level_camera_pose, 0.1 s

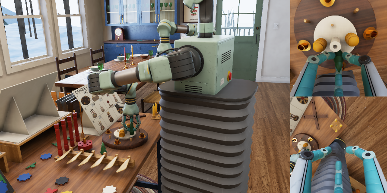R 113 316 1606, 0 100 0, 100 0 -9, 44, tips 0 -30 146, 26 15 147, -26 15 147. L -93 599 1332, 0 100 2, -2 -2 100, 21, tips 0 18 146, 16 -9 146, -16 -9 146. Base. Camera 672, -1 30 95, 100 3 0
R528579652500600500600500491044t500500500i500500500m500500500 L477650583500600502498498600021t500500500i500500500m500500500 B500500500

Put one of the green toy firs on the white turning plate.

R528579651500600500600500491044t500499500i500500499 Lt500501500i501499500m499499500
